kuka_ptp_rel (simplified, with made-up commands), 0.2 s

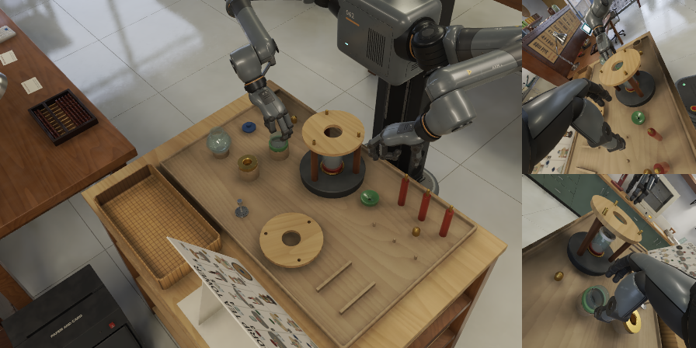R joints 84 57 -73 113 109 -51 -22, 495 31 118, 0 2 -100, -1 100 2, 63, tips 17 7 123, 27 86 125, 6 86 124, -13 40 67. L joints 76 129 -66 118 146 -71 -55, 399 398 229, 0 0 -100, -50 87 0, 76, tips 16 0 124, 28 -93 125, 6 -93 125, -13 -41 66. Torso joints 544. Base. Camera 1092 943 1173, -33 -57 -75, -81 58 -9

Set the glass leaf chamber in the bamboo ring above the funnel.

R: PTP_REL {A1 -1.24, A2 -0.49, A3 -0.86, A4 -0.08, A5 -1.45, A6 1.08, A7 -0.29}
R: GRIP(63.0)
